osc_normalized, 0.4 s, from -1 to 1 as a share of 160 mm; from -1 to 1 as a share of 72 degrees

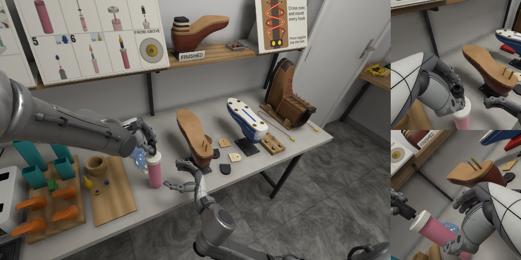R 570 -40 119, 76 64 -13, 64 -77 -1, 71, tips 12 8 134, 25 95 135, 6 95 135, -11 95 131. L 630 14 229, -15 -45 -88, -94 34 -1, 19, tips 15 -31 134, 26 -66 135, 7 -67 134, -11 -46 61. Base. Camera 176 118 713, 64 -37 -67, -44 -89 7

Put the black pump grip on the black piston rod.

[0.000, 0.000, 0.000, 0.000, 0.000, 0.000, -0.37, 0.000, 0.000, 0.000, 0.000, 0.000, 0.000, 0.000, 0.000, 0.000, 0.000, 0.000, 0.000, -0.003, 0.001, 0.008, 0.000, 0.000, 0.000, 0.56, 0.011, 0.105, 0.024, 0.010, -0.062, 0.017, 0.003, -0.047, 0.015, 0.000, 0.000, 0.000, 0.000, 0.000, 0.000]
